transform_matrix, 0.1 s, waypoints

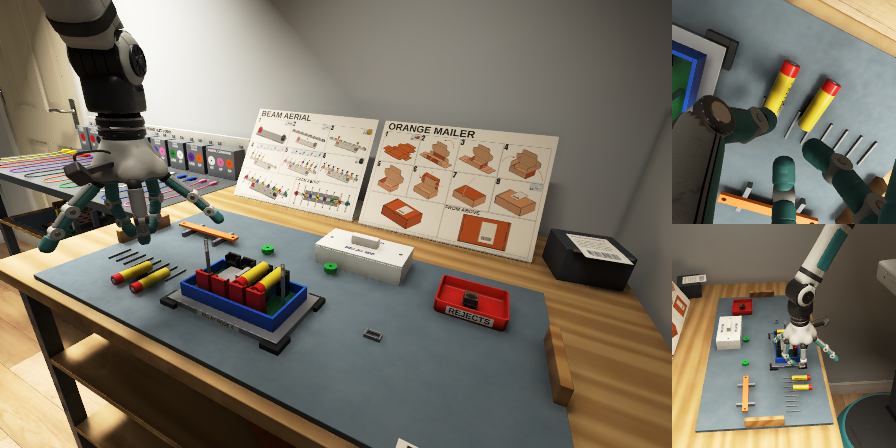R 562 163 108, 0 -1 -100, 67 75 -1, 29, tips 0 -22 146, 113 -36 129, 13 18 147, -13 18 147, -113 -36 129. Base. Camera 166 -254 338, 90 21 -38, 25 -97 5
matrix: -0.746 0.666 -0.001 0.562 0.666 0.746 -0.006 0.163 -0.003 -0.005 -1.000 0.108; gripper: 0.029; thumb: 0.000 -0.022 0.146; index: 0.113 -0.036 0.129; middle: 0.013 0.018 0.147; ring: -0.013 0.018 0.147; little: -0.113 -0.036 0.129
base: 0.000 0.000 0.000

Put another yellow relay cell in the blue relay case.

matrix: -0.932 0.363 -0.001 0.563 0.363 0.932 0.001 0.189 0.001 0.001 -1.000 0.079; gripper: 0.030; index: 0.113 -0.037 0.129; middle: 0.014 0.018 0.147; ring: -0.013 0.019 0.147
